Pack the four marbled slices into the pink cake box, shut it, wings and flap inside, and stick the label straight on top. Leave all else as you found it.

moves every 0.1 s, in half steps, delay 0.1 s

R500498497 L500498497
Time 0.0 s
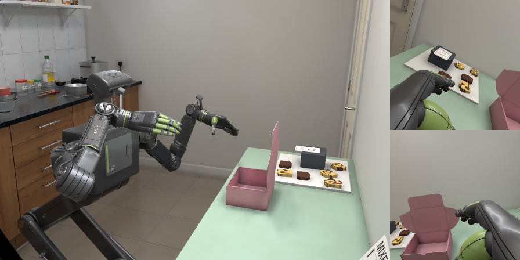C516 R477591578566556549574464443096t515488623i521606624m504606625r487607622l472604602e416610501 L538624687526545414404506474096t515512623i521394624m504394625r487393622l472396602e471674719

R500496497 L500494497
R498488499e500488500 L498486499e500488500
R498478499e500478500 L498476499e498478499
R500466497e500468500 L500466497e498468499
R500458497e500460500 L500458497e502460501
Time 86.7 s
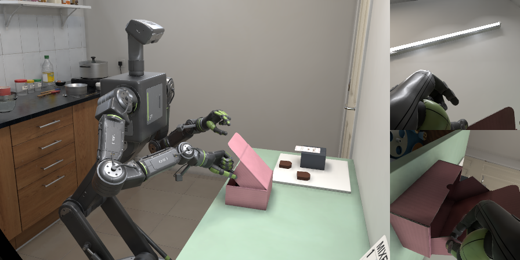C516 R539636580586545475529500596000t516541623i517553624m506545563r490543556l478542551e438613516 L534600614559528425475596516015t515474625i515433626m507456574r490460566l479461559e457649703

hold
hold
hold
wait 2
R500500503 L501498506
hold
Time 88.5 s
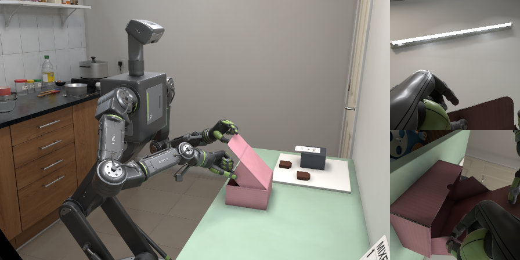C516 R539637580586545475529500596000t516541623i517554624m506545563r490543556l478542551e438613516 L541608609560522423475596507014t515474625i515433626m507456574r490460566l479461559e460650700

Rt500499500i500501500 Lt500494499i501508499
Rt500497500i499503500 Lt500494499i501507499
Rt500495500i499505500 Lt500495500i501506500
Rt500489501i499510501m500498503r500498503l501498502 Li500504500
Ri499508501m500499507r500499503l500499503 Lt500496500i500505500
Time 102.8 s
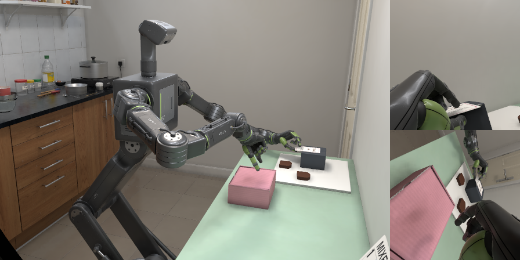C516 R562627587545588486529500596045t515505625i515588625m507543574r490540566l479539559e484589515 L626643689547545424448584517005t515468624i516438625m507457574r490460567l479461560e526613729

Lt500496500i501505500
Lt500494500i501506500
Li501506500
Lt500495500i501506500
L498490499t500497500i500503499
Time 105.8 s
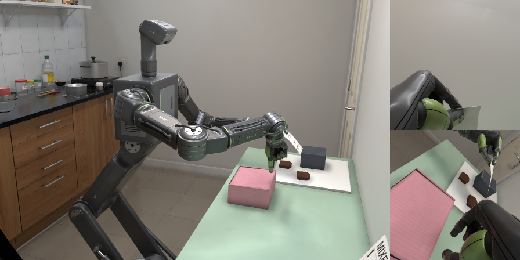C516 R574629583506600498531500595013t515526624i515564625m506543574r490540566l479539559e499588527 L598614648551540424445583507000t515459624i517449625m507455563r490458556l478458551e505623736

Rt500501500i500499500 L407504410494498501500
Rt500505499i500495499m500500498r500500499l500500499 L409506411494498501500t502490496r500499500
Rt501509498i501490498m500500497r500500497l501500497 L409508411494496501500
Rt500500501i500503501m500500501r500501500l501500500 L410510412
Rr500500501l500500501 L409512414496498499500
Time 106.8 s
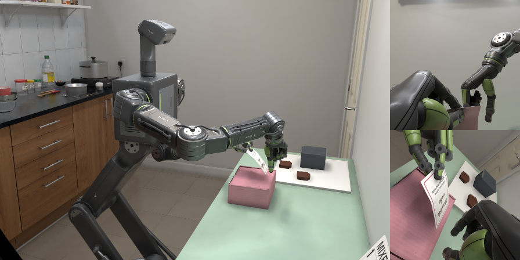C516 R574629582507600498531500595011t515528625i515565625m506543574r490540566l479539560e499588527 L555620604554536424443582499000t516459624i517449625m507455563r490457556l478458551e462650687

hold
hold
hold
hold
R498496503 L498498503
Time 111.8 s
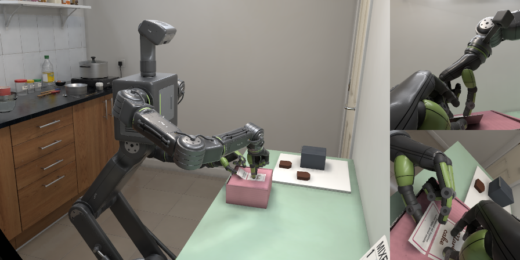C516 R562643601509600497531500595008t516530624i516563625m506543574r490540566l479539560e497595528 L548640607554536424443582499011t515474624i515437626m506457573r490459565l479460559e452647692

Rt500509498i501492498m500500497r500500497l501500497 L474500509t501501501
Rt498492502i498509502m500500502r500500502l500500501 L473500510
Rt498488503r500500502 L476500510
R499498502498500499500t498486503 L484498506t500501500
Rt498490502r500500501 L493498503t500500499
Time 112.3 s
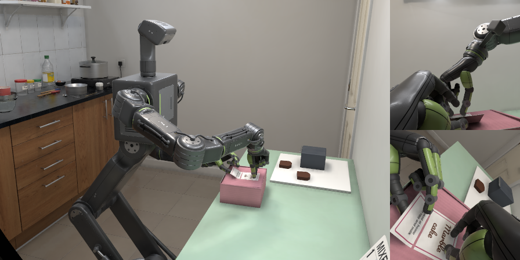C516 R562643601509600497531500595007t516532624i515563625m506543574r490540565l478539559e497595528 L542640609554536424443582499011t516473625i515437626m506457574r490460566l478461559e446645694

R498502499t499492502
Lt499500500
Lt499500500
hold
Rt500497500 L500500500
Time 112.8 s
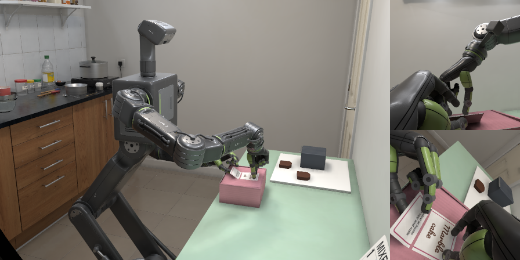C516 R562643601509600497531500595013t514526625i515565625m506543574r490540566l478539559e497595528 L541640609554536424443582499010t515472624i515437626m506457574r490460566l478461559e445645695

hold
Rt500498500 L502500501
hold
Rt500499500 L500500500t499501501
hold
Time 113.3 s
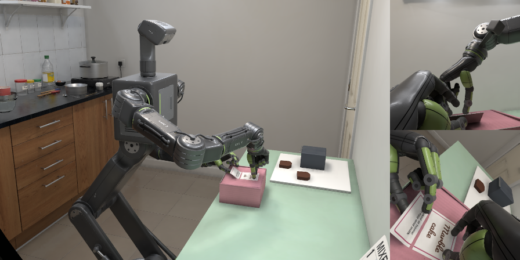C516 R562643601509600497531500595013t514526625i515565625m506543574r490540566l478539559e497595528 L542640609554536424443582499009t516471624i515437626m506457574r490460566l478461559e445645695

Rt500499500 L501492513
Rt501500500 L503480534t499501500
R500498500 L507466556t500511500i500489500
R499490502 L513458575t500509500
R474484509499500494500t501500500 L521456588
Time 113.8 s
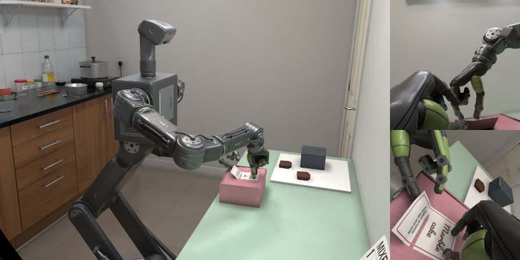C516 R562643601509600497531500595013t515527624i515565625m506543574r490540566l478539559e497595528 L543635618554536424443582499018t515477625i515431626m506457574r490460566l478461559e446644701

R426486521494498484500t500501500 L529458591
R403496527490496476500 L530460590
R415504523491496474500t500501500e465504473 L529460587
R447510516495498479500e476508483 L526466577
R477514508 L522474559
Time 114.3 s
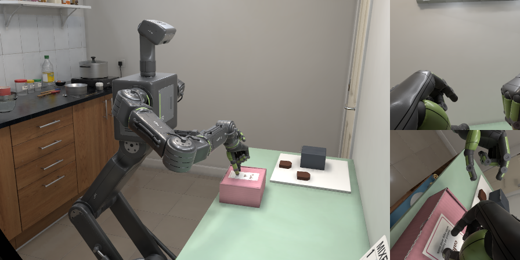C516 R544642606527596492529500596012t515527624i515565625m506543574r490540566l478539559e490595521 L551624643554536424443582499025t515481625i515426626m506457574r490460566l478461559e453637724

R494514501 L515484538
L506492516
R501488496
R501462496t500501500
R495442479500498500500t500491500i500510500
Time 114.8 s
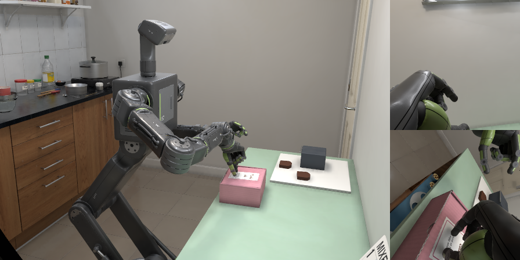C516 R543640606529595492529500596011t515528624i515565625m506543574r490540566l478539559e489595520 L553622650554536424443582499025t515481625i515426626m506457574r490460566l478461559e454632731

R487440449
R483442424
R479448412
R478452411
R479454412
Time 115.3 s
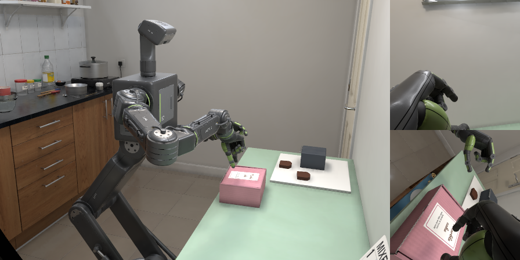C516 R539626589529595492528500596025t515519624i515575625m506543574r490540566l478539559e478586510 L553622650554536424444583499025t515481625i515426626m506457574r490460566l478461559e454632731

R481458423498500499500
R487466439
R491480461
R497492483
L502500501
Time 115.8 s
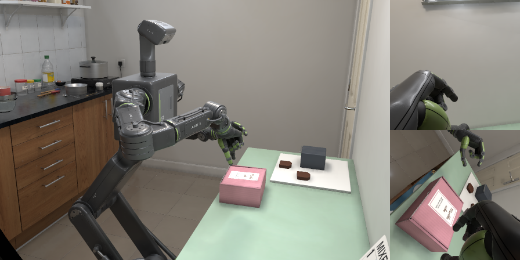C516 R536617572529595492528500596025t515519624i515575625m506543574r490540566l478539559e462580503 L553622650554536424444583499025t515481625i515426626m506457574r490460566l478461559e454632731

hold
hold
R499498502
hold
hold
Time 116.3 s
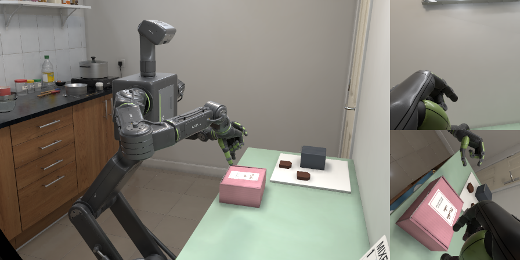C516 R536617572529595492528500596025t515519624i515575625m506543574r490540566l478539559e461580503 L553622650554536424444583499025t515481625i515426626m506457574r490460566l478461559e454633731

hold
hold
hold
hold
hold
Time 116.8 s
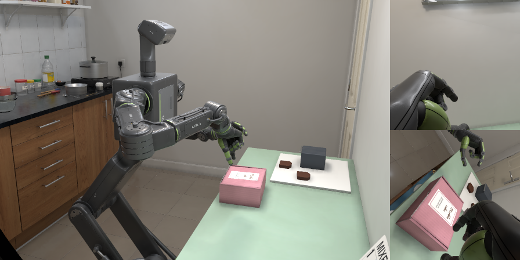C516 R536617572529595491528500596025t515519624i515575625m506543574r490540566l478539559e461580503 L553622650554536424444583499025t515481625i515426626m506457574r490460566l478461559e454633731

done
